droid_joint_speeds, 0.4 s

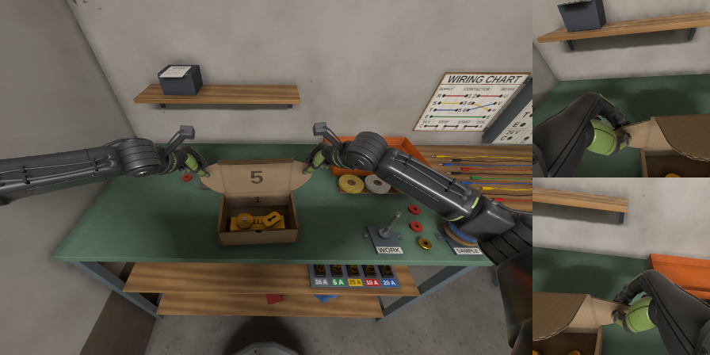R joints 61 47 -59 106 46 -65 82, 572 -150 178, 15 48 -86, 96 -29 0, 4, tips 15 36 124, 24 53 126, 6 57 125, -10 40 66, -22 39 59. L joints 99 51 -109 108 51 -46 103, 569 159 182, 16 -47 -87, -95 -30 -2, 4, tips 15 -35 124, 24 -54 126, 6 -54 126, -10 -40 66, -21 -39 60. Torso joints 470. Base. Camera 106 -4 593, 72 -3 -69, -5 -100 0

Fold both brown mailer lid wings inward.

[-0.04, -0.04, 0.00, 0.17, -0.27, -0.27, 0.41, 1.00, 0.002, 0.030, -0.011, -0.007, -0.018, -0.007, 0.000, -0.014, -0.006, 0.000, 0.003, -0.005, 0.002, 0.000, -0.003, 0.03, -0.04, -0.02, 0.16, -0.21, -0.31, 0.47, 1.00, 0.005, -0.048, -0.020, -0.008, 0.021, -0.010, -0.002, 0.030, -0.013, 0.002, -0.001, -0.007, -0.001, 0.002, -0.004, -0.001, 0.000, 0.000, 0.000]
